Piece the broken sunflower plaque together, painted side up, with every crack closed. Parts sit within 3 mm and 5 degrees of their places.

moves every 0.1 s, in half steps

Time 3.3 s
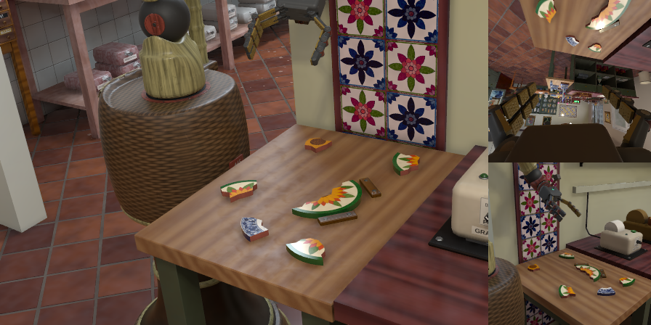C526 R508605587461557427591511460132e464493660

R496498499
R496500499
R496508499e504512499
R498520500e504524499
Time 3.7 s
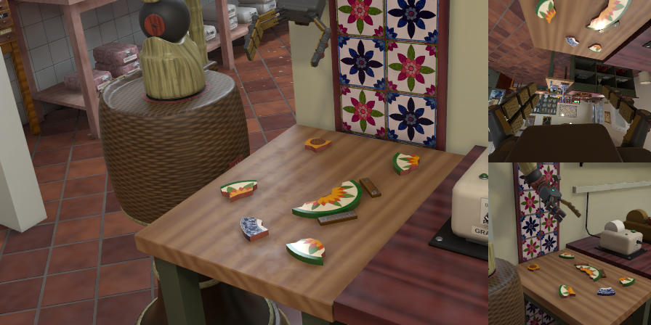C526 R508607587461557427591511460132e464493660

R496532501e504538499
R498540500e507542498
R496550499e511546496
R496548499e511546496
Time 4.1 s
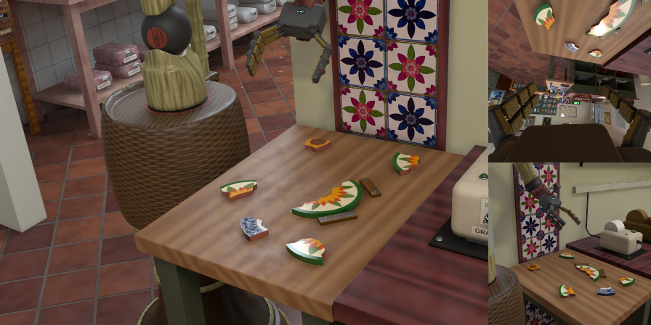C526 R508616587461557427591511460132e465501660

R496544499e507544498
R498538500e502544499
R498540500e502544499
R498542500e504546499
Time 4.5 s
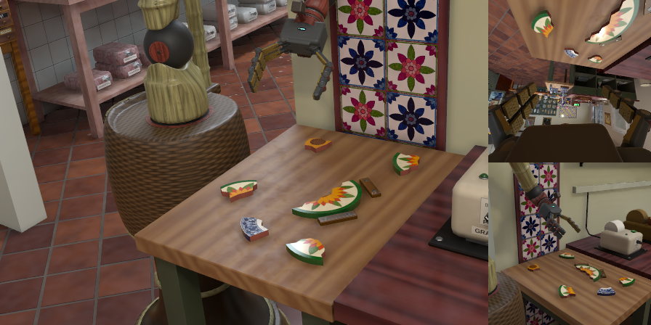C526 R508625587461557427591511460132e465511660

R496542499e504546499
R496544499e504546499
R496540499e502544499
R498540500e504544499
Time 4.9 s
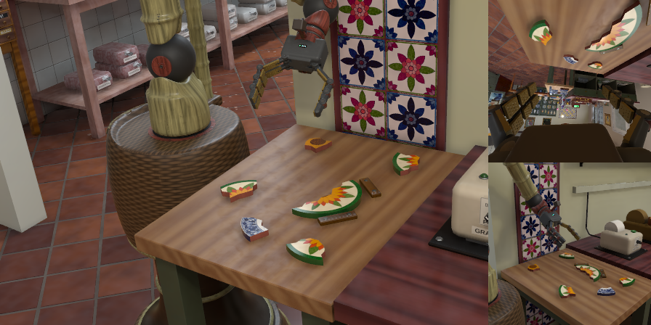C526 R508635587461557427591511460132e465520660

R498540500e504544499
R498542501e504544499
R498540500e504544499
R496538499e502544499
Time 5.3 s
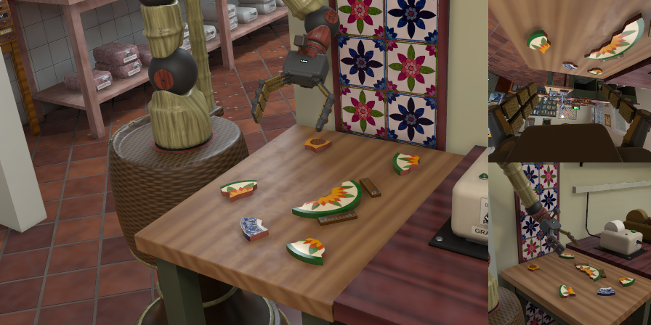C526 R508644587461557427591511460132e465529660

R496538499e502544499
R496540499e502544499
R498540500e504544499
R498538500e504544499
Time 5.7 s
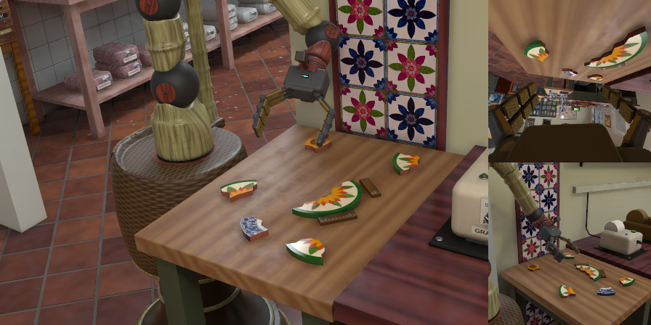C526 R508652587461557427591511460132e465538660

R498532500e498540500
R498522500e496534501
R496510499e498520501
hold
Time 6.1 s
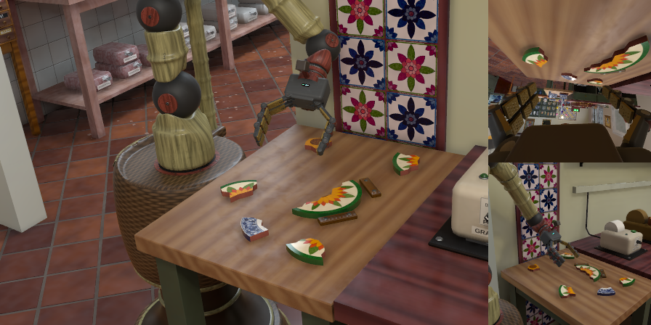C526 R508656587461557427591511460132e464544660

hold
hold
hold
R501500506503502495460
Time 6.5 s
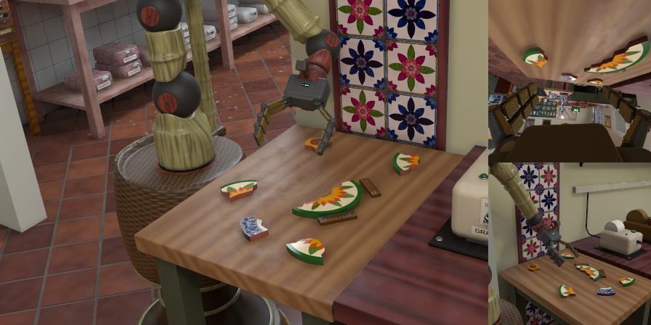C526 R508657587461557427591511460132e464544660

R503500513507504489460
R507502524513506480460
R510504535519508474500
R515504543522510468460
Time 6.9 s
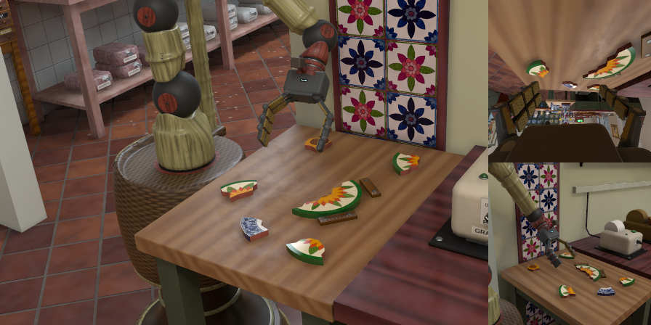C526 R510658593467569435590502456119e458542662

R518504545524510469460
R518504545526512469460
R516504545525512471500
R516504543525514471500
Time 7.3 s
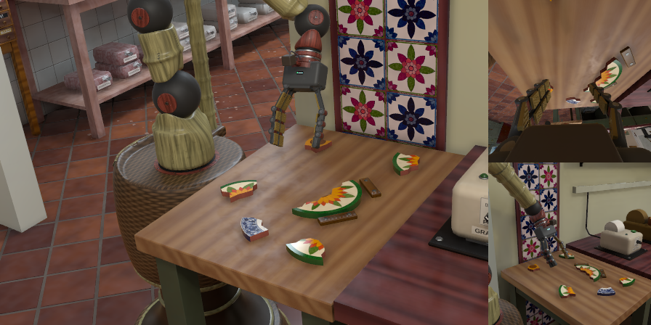C526 R514659603479584450585491449083e449541664

R516504545525514471500
R518504545527514472500
R516504545527514474500
R516506545529516474500
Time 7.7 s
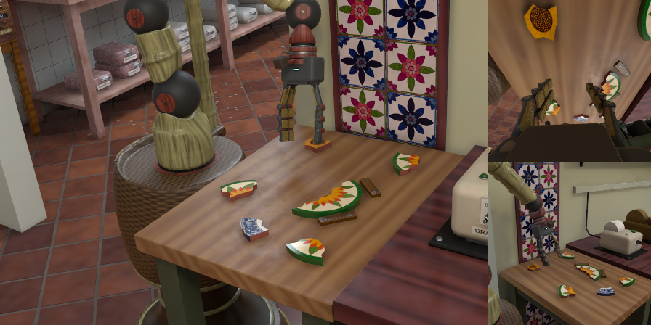C526 R518661612492594468577486438075e442540667

R516504545528516476500
R518504545528516476500
R517504547530516476500
R516504545530516476500
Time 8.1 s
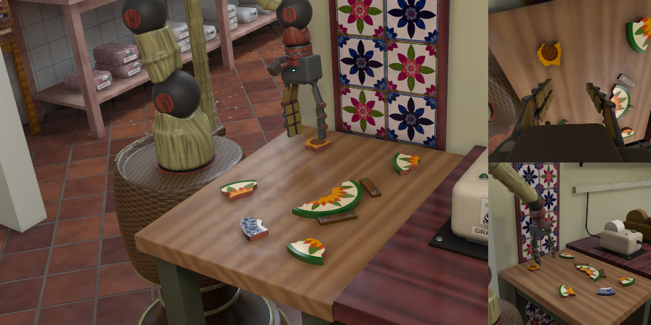C526 R522662622505599488567487427075e438540668

R516502545530516478500
R516504545532516479500
R516506547533516481500
R516510545533516481500
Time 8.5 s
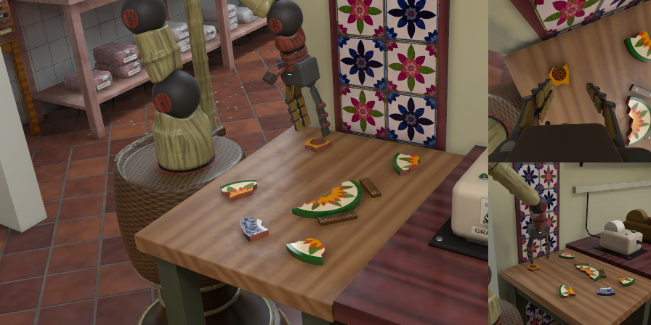C526 R525663631519598508557496418075e436540669

R514516544533516481500
R511520540531514483500
R509520533526510486500
R506514520516506492500
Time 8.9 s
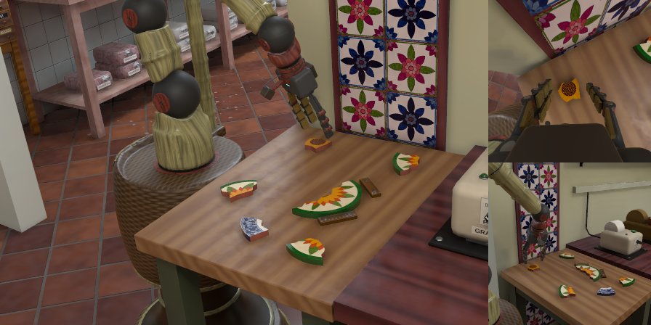C526 R528668639531592524549506413075e438540668

R500508508
R498502501502502499500
hold
hold
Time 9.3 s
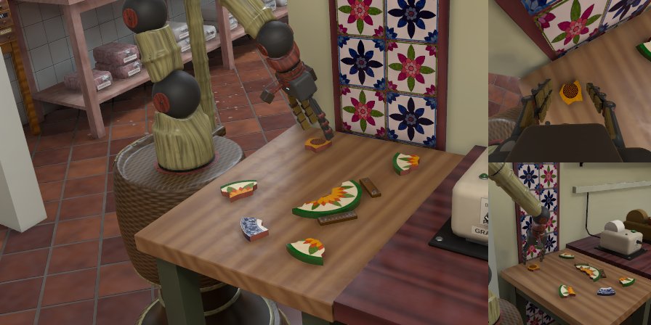C526 R529669639532591525548508413075e439541668

hold
hold
R498496500
R496494499
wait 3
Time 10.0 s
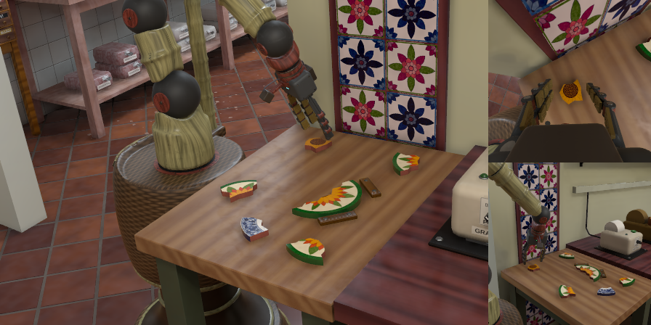C526 R528668639532591525548508413075e439541668

R496502501500498500500
R496510501
R496522501502498500500
R498530501
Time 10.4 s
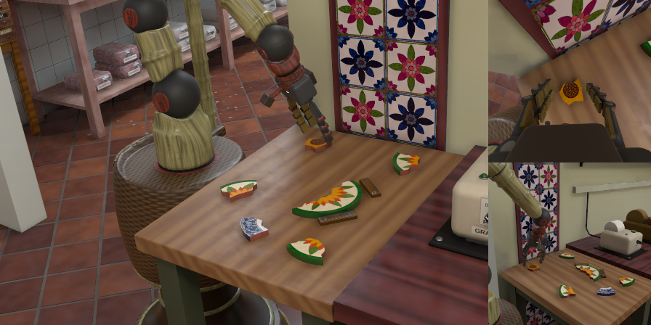C526 R528672640531591526549508413075e441541667

R498526500
R498516501
R496506499
hold
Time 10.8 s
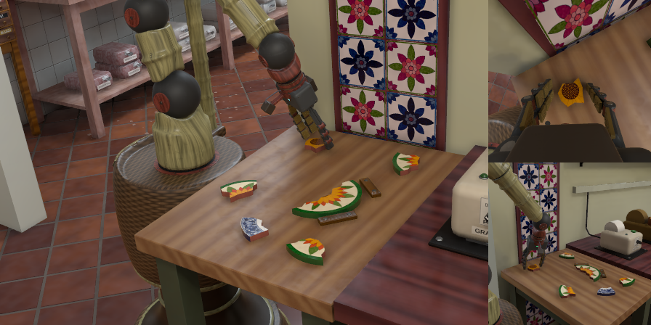C526 R528675640531591527549509413075e444542665

hold
R498496500500500500478
hold
hold
hold
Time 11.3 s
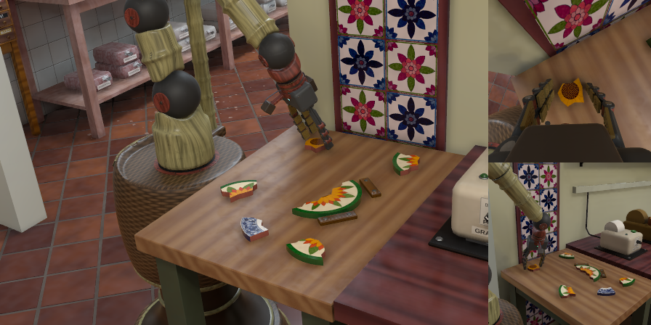C526 R528675640531591527549509413069e444542665

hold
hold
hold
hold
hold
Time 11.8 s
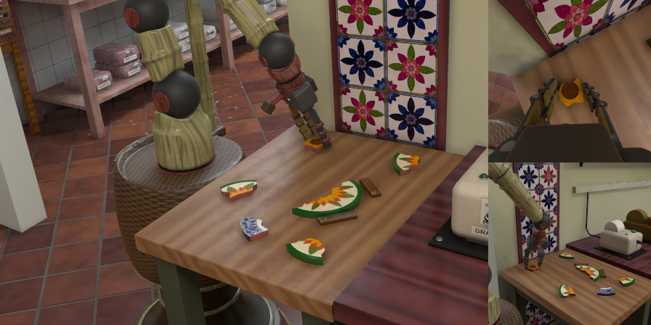C526 R528675640531591527549509413056e444542665

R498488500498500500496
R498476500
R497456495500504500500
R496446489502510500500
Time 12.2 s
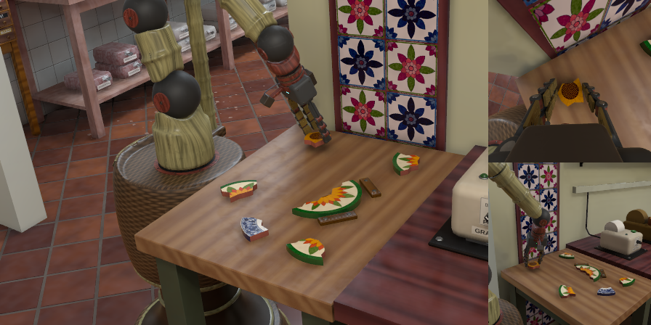C526 R528670639531591525548508412057e441541667

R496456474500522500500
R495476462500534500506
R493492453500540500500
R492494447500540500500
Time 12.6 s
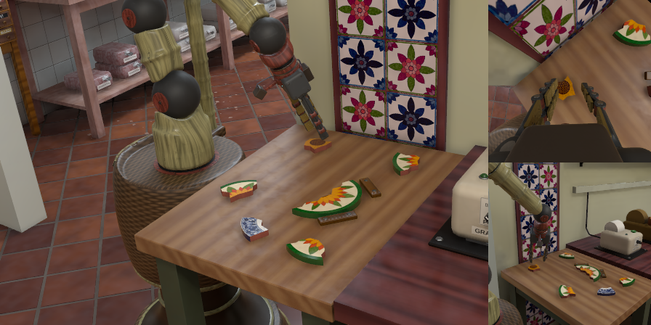C526 R527665631536591518526509404053e436541670

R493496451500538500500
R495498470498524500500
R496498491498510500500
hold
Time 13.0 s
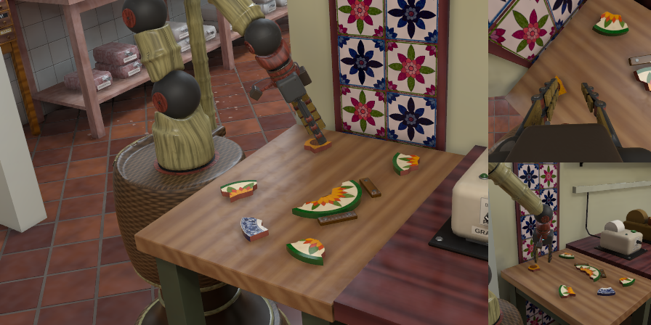C526 R527665626539591512511508401053e435540671

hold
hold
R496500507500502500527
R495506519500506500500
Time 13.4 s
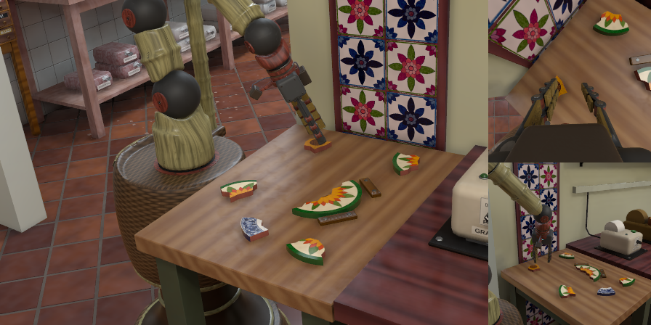C526 R527666627539591512510508401053e435540671

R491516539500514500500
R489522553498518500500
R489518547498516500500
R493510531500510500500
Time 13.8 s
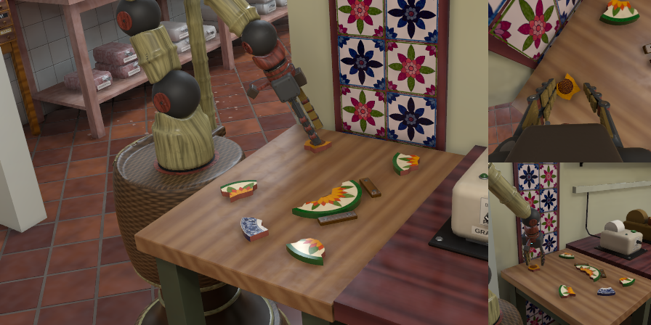C526 R525670636540592506499507400066e429541674

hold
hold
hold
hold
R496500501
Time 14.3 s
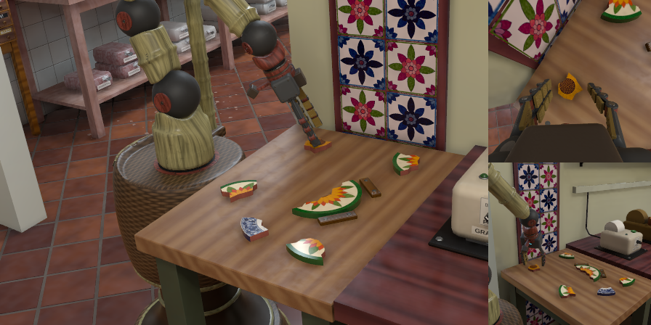C526 R525670637540592506499507400080e429541674

R495506503
R498516501
R498522500
R498518500
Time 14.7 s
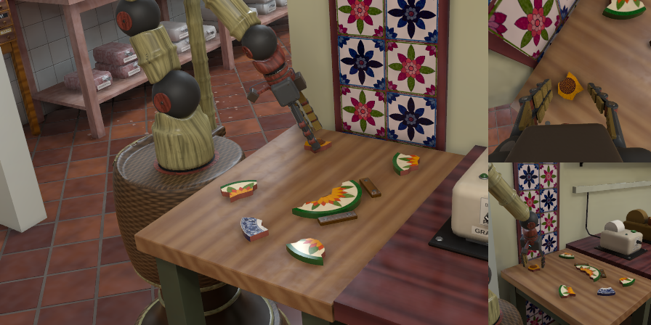C526 R525674637540592506499508400080e431541673

R496510501
R498502500499502498500
hold
hold
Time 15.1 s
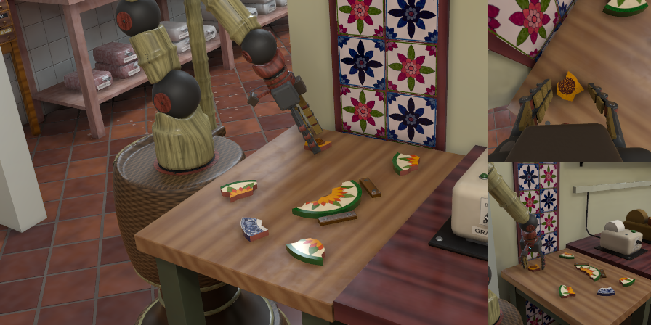C526 R525675637540591506498507400080e432542672

R496498499500500500477
hold
hold
hold
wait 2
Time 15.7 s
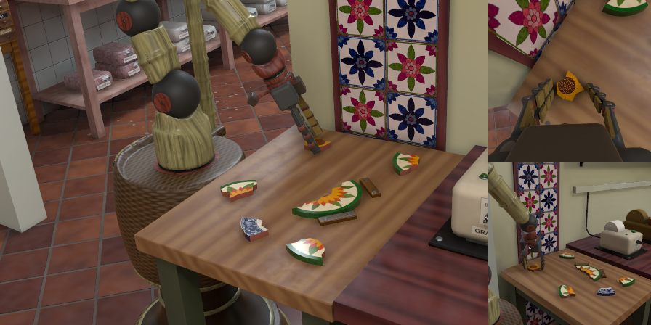C526 R525675637540591505498507400071e432542672

hold
hold
hold
R498496500500500500494
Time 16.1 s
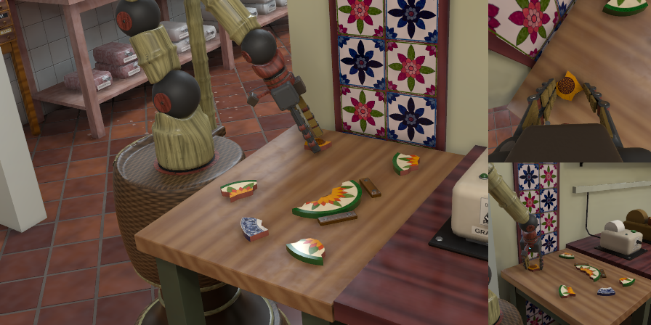C526 R525675637540591506498507400062e432542672

hold
R498488500
R498478500
R497458497500504500500
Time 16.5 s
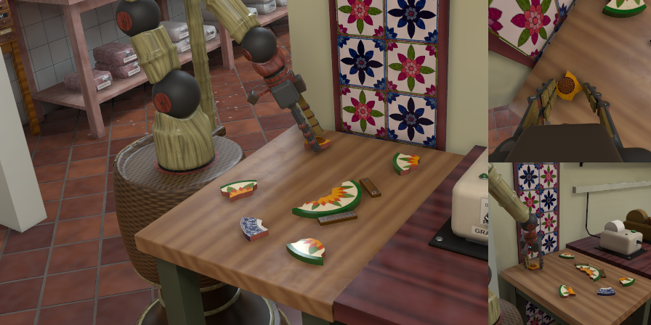C526 R525674637540591505498507400061e430541673

R496446491500510500500
R495454478500520500500
R496472464500530500500e485504511
R496490456502538500500
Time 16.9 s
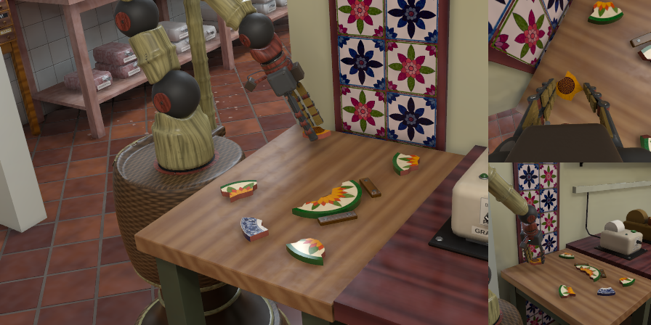C526 R524666633540591500485507401061e425541677

R495494453500540500500
R493496453498540500500
R492498455498540500500
R492498455500540500500
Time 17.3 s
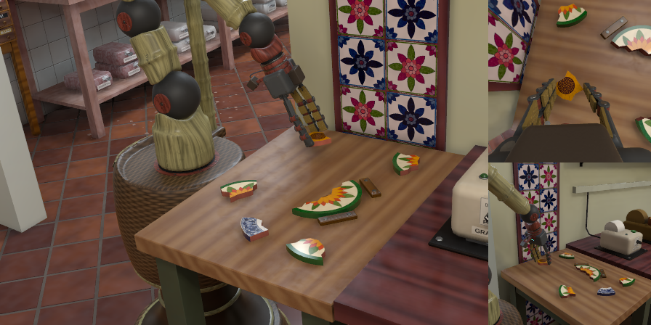C526 R524665624539591489458507410061e426541676

R493496453500540500500
R493496453500540500500
R492498455498540500500
R492498455498540500500
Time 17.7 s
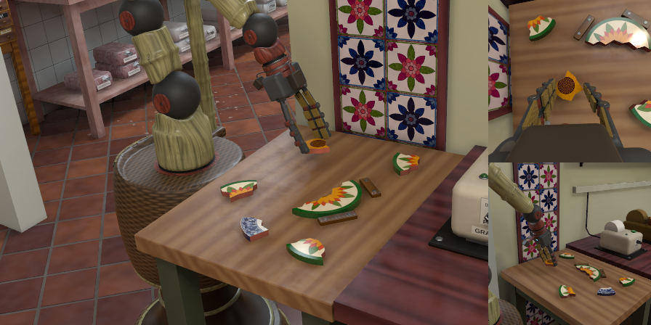C526 R523665614534592479434508425061e429540675

R492496455498540500500
R493498453500540500500
R493498453500540500500
R492498455500540500500
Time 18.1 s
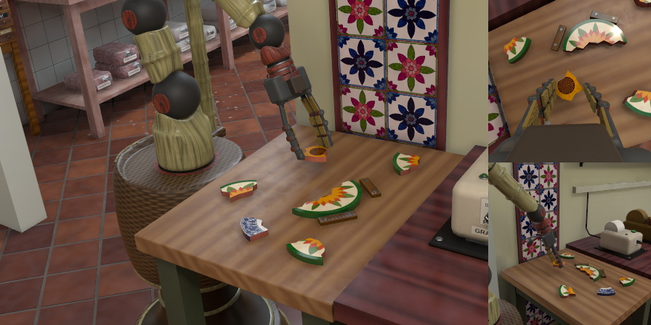C526 R522665605527591470416508447061e434540672

R492496455500540500500
R492496455498540500500
R492498455500540500500
R492498455500540500500
